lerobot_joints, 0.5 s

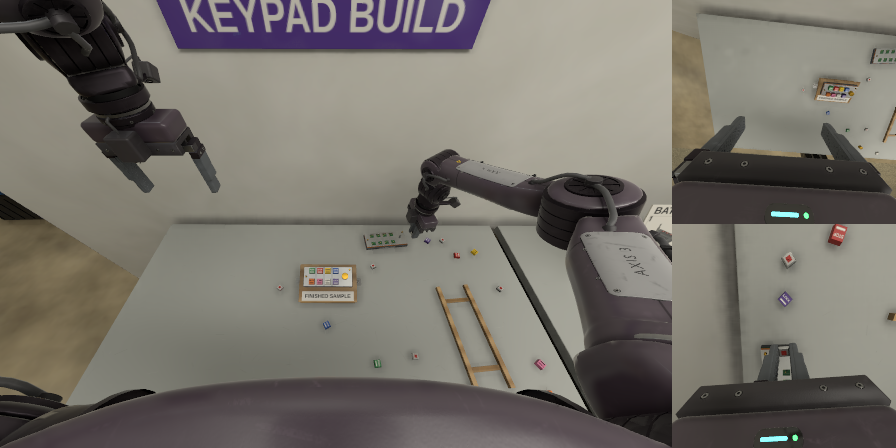R joints 84 29 -111 55 -66 9 19, 598 -273 62, 0 0 -100, -99 -17 0, 15. L joints -17 141 35 109 -78 47 138, 432 275 431, 0 0 -100, 0 -100 0, 110. Torso joints 851. Base. Head 0 51. Camera 133 0 696, 62 0 -78, 0 -100 0
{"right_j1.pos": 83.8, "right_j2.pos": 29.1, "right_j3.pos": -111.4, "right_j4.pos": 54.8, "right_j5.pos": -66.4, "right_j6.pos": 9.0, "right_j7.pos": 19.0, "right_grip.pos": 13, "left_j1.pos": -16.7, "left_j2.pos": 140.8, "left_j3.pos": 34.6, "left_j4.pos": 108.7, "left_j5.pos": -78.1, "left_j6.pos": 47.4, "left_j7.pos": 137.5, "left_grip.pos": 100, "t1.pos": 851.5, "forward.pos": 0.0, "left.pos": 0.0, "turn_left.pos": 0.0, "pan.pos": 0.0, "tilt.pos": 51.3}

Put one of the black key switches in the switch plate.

{"right_j1.pos": 80.3, "right_j2.pos": 15.5, "right_j3.pos": -110.5, "right_j4.pos": 41.2, "right_j5.pos": -67.1, "right_j6.pos": 10.4, "right_j7.pos": 23.3, "right_grip.pos": 0, "left_j1.pos": -16.6, "left_j2.pos": 140.8, "left_j3.pos": 34.7, "left_j4.pos": 108.9, "left_j5.pos": -78.2, "left_j6.pos": 47.5, "left_j7.pos": 137.6, "left_grip.pos": 100, "t1.pos": 851.5, "forward.pos": -0.2, "left.pos": -0.1, "turn_left.pos": 0.0, "pan.pos": 0.1, "tilt.pos": 51.3}
